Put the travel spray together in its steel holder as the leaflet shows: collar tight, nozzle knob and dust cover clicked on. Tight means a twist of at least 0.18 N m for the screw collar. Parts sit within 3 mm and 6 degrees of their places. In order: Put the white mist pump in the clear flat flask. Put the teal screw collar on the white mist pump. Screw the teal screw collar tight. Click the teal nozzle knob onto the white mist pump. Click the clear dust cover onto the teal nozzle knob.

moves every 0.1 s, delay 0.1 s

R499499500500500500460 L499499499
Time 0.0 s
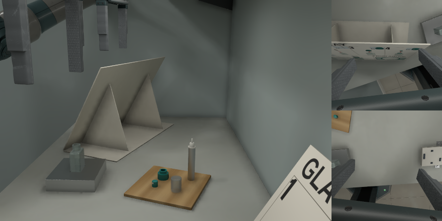C514 R453513376500600500475500403128e408459305 L458510496500600500476500403128e429458574

R498508503500500500460
R496523509500500500460
R497539518500500500460
R501550526500500500463e523520511
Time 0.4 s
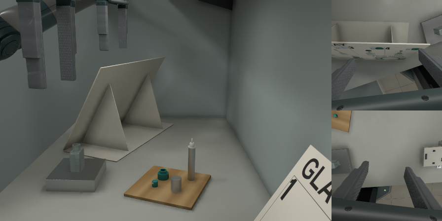C514 R452520378500600500475500403048e411462306 L458510495500600500476500403128e429458574

R508553534e530521519
R517550539
R526542542
R535534544 L498499500
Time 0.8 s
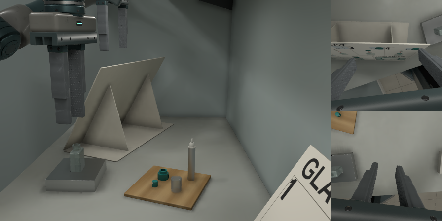C514 R458538391499600499475499403037e422469315 L458510496500600500476500403128e429458574

R542525544501500499500
R548518544e534512549
R551510543
R554504542
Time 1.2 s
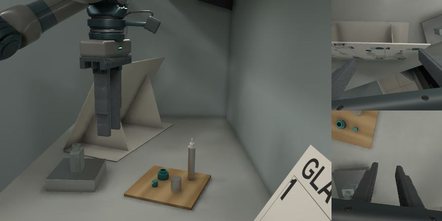C514 R474545407499600500475499403037e435474332 L458510496500600500476500403128e429458574

R555501540
R556499540
R555501540
R555502540
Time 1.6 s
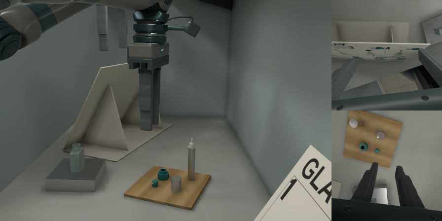C514 R493546421499600500475500403037e443478353 L458510496500600500476500403128e429458573

R553508538
R548514534
R537520525
R523522515
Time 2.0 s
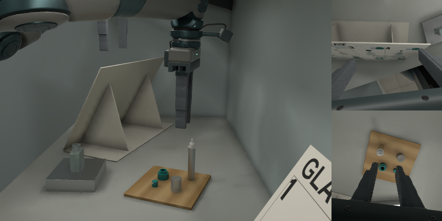C514 R510551434498600500475500403037e448484376 L458510496500600500476500403128e429458573

R511518506
R503511501
R500505499
hold
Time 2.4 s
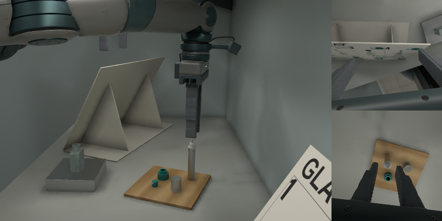C514 R513556436499600500475500403037e448488380 L458510495500600500476500403128e429458573

L499499500
hold
hold
hold
hold
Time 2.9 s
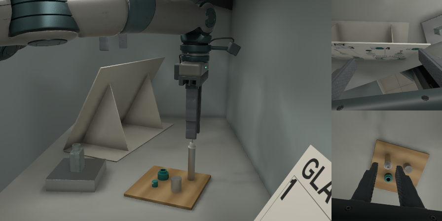C514 R513557436500600500475500403037e448488379 L458510496500600500476500403128e429458573

hold
R497498499
R497497499
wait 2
R498499499
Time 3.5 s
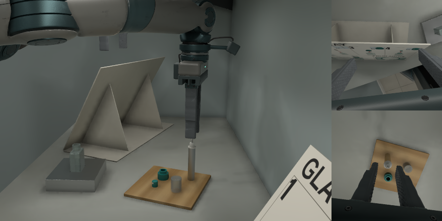C514 R512556436500600500475500403037e448487379 L458510496500600500476500403128e429458573

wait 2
R499507498
R499515497500500500489
R499519497
R498517498
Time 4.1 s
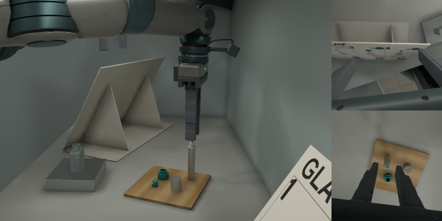C514 R512559435500600500475500403026e448490378 L458510496500600500476500403128e429458573

R498511499
hold
hold
hold
